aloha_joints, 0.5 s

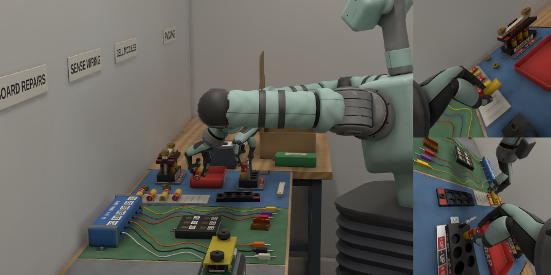R joints 85 41 -69 89 103 -62 9, 548 9 80, 1 -2 -100, 33 94 -2, 12, tips 13 22 104, 14 55 105, 5 38 53. L joints 90 63 -84 108 74 -82 132, 585 182 78, 8 -20 -98, -89 -46 2, 5, tips 13 -26 104, 13 -52 105, 5 -37 55. Torso joints 188. Base. Camera -609 1670 588, 60 -77 -21, -79 -61 -2
[1.569, 1.096, -1.471, 1.888, 1.283, -1.434, 2.303, 0.07, 0.013, -0.026, 0.104, 0.013, -0.052, 0.105, 0.005, -0.037, 0.055, 1.486, 0.712, -1.199, 1.550, 1.792, -1.079, 0.158, 0.14, 0.013, 0.022, 0.104, 0.014, 0.055, 0.105, 0.005, 0.038, 0.053, 0.188, 0.000, 0.000, 0.000]

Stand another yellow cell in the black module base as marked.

[1.475, 1.190, -1.349, 2.086, 1.035, -1.144, 2.422, 0.00, 0.014, -0.038, 0.100, 0.015, -0.040, 0.101, 0.005, -0.037, 0.054, 1.466, 0.774, -1.026, 1.537, 2.043, -1.073, 0.016, 0.23, 0.012, 0.018, 0.104, 0.013, 0.061, 0.105, 0.005, 0.037, 0.061, 0.188, 0.000, 0.000, 0.000]
